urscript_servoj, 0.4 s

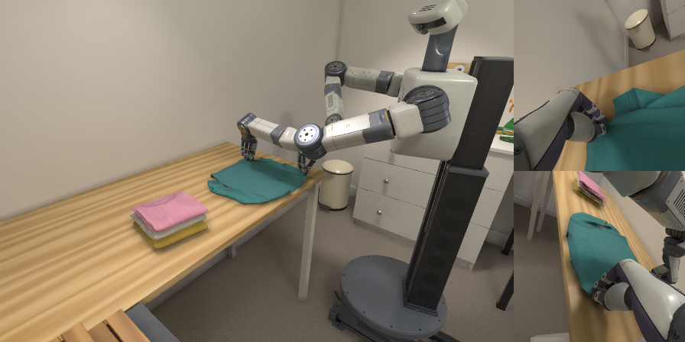R joints 97 13 -122 120 -149 58 -80, 430 67 812, 7 5 -100, 82 57 9, 0, tips 15 46 124, 22 54 126, 3 50 126, -12 47 122, -28 49 110. L joints 65 3 -51 39 73 -64 -57, 708 -4 797, 10 2 -99, -25 97 0, 0, tips 14 -37 126, 21 -52 126, 3 -50 127, -13 -47 122, -27 -49 109. Torso joints 627. Base. Camera 207 1147 1315, 34 -84 -42, -92 -38 1
servoj([1.6971, 0.2210, -2.1280, 2.0931, -2.6009, 1.0046, -1.3989]) # right
rq_move(255) # right
set_thumb([0.015, 0.046, 0.124]) # right
set_index([0.022, 0.054, 0.126]) # right
set_middle([0.003, 0.050, 0.126]) # right
set_ring([-0.012, 0.047, 0.122]) # right
set_little([-0.028, 0.049, 0.110]) # right
servoj([1.1418, 0.0545, -0.8913, 0.6845, 1.2699, -1.1197, -0.9868]) # left
rq_move(255) # left
set_thumb([0.014, -0.037, 0.126]) # left
set_index([0.021, -0.052, 0.126]) # left
set_middle([0.003, -0.050, 0.127]) # left
set_ring([-0.013, -0.047, 0.122]) # left
set_little([-0.027, -0.049, 0.109]) # left
set_torso([0.627])
set_base([0.000, 0.000, 0.0000])

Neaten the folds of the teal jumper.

servoj([1.7450, 0.2226, -2.0876, 2.0656, -2.4567, 0.9434, -1.5177]) # right
rq_move(254) # right
set_thumb([0.020, 0.078, 0.105]) # right
set_index([0.020, 0.032, 0.116]) # right
set_middle([0.005, 0.038, 0.119]) # right
servoj([1.1471, 0.0838, -0.8538, 0.7262, 1.3150, -1.1530, -1.0321]) # left
rq_move(254) # left
set_thumb([0.018, -0.067, 0.114]) # left
set_index([0.020, -0.037, 0.120]) # left
set_middle([0.005, -0.040, 0.122]) # left
set_ring([-0.013, -0.046, 0.122]) # left
set_torso([0.626])
set_base([0.000, 0.000, 0.0004])
